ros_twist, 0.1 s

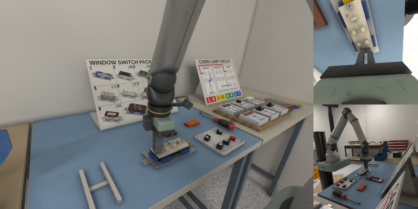R 424 57 39, 0 0 -100, -98 22 0, 8. Camera 91 308 346, 76 -54 -36, -56 -82 6

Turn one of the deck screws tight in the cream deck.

twist: {linear: {x: 0.008, y: -0.002, z: 0.000}, angular: {x: -0.01, y: -0.01, z: -1.83}}
gripper: {position: 0.000}
